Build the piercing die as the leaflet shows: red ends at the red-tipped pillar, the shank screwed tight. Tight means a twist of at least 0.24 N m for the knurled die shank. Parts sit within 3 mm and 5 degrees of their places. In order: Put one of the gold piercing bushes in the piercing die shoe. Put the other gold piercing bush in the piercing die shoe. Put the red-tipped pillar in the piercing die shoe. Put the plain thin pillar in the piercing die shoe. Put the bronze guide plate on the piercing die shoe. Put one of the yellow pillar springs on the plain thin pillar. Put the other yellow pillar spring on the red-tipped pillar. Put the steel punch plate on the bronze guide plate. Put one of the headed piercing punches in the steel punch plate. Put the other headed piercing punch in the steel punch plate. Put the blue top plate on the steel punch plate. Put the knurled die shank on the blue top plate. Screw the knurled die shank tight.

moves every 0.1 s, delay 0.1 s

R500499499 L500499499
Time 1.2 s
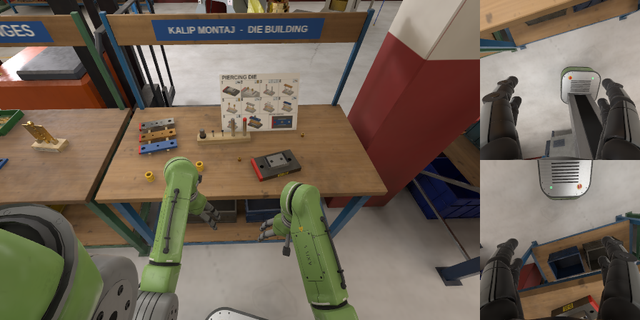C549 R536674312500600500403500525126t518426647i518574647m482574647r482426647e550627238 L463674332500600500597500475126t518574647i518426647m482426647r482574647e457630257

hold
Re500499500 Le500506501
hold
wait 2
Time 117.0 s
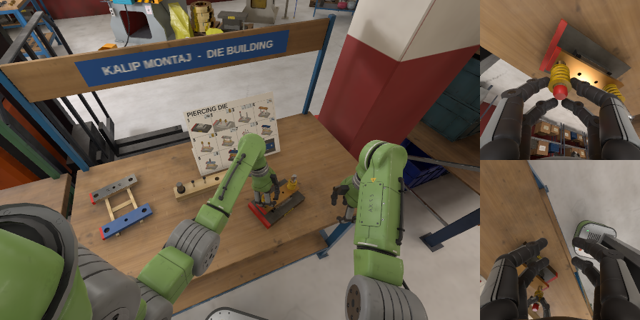C549 R584658330500600500502500400037t518474646i518527646m482527647r482473647e561611258 L529674348531594485543501590027t518521647i518478647m482490643r482511643e474624290

L499512498t500501500i500499500m500500501r500500501
L499505499t500502500i500498500m500499500r500501500
Lt500502500i500497500m500497500r500503500
Lt500503500i500497500m500497500r500503500
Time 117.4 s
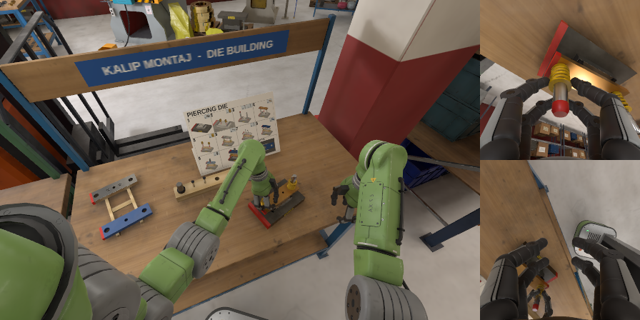C549 R584658330500600500502500400037t518474646i518527647m482527647r482473647e561611258 L529679349531594485543500590031t518523647i518476647m482489644r482511644e474626289

Lt500507500i500493500m500486502r500514502
Lt500507499i500494499m500484502r500516502
Lm500485502r500515502
Lm500491501r500509501
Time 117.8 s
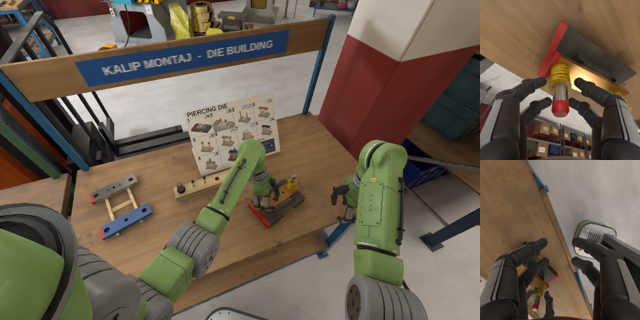C549 R584658330500600500502500400037t518474646i518527647m482527647r482473647e561611258 L529679349531594485543500590044t518530647i518470647m482477645r482524645e474626289

Lm500495501r500505501
hold
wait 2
L499491499m500499500
L498482500500499500500
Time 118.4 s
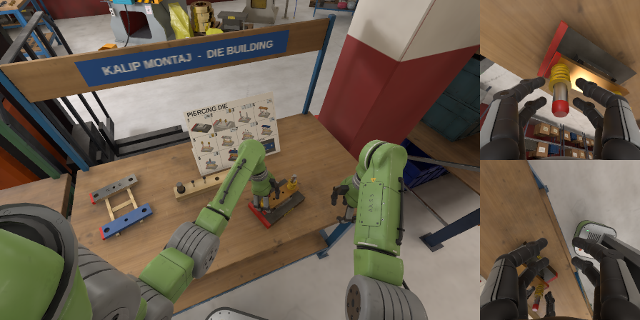C549 R584658330500600500502500400037t518474646i518527647m482527647r482473647e561611258 L529678348531594485543500590046t518531646i518469647m482470646r482530646e474626289

L489477504501496501500
L478478510501494502500t500503500i500497500m500496500r500504500
L466484518501492503500t500509500i500491500m500491500r500510500
L456492524501491503500t500510500i500490500m500489500r500511500
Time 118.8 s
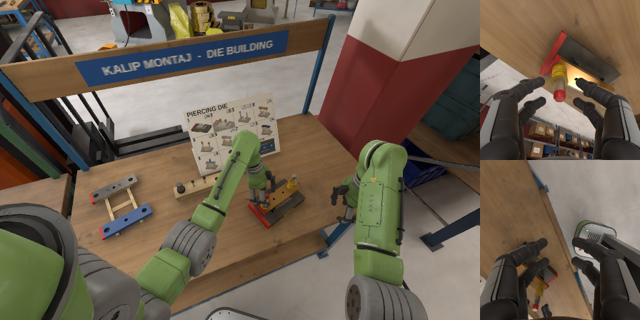C549 R584658330500600500502500400037t518474646i518527646m482527647r482473647e561611258 L523670352530595488537499593049t518533646i518468647m482468646r482532646e473624289

L451496525501490503500i500492500
L450497524501490503500
L449497520501490504500
L447497516501490504500
